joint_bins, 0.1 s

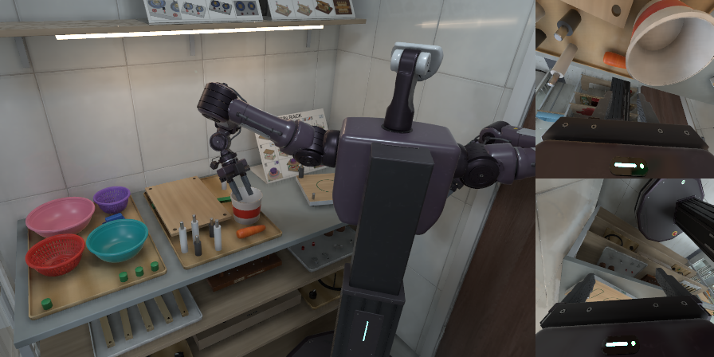R joints 3 102 -4 137 -58 20 63, 341 -229 164, 8 41 -91, -98 18 0, 110. L joints 35 124 -65 113 -80 46 -40, 143 457 155, -27 -51 -81, 88 -47 0, 44. Torso joints 723. Base. Camera -912 124 823, 86 20 -48, 24 -97 2

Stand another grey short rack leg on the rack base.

128 128 128 128 128 128 128 255 110 131 128 121 139 133 116 102 128 128 128 128
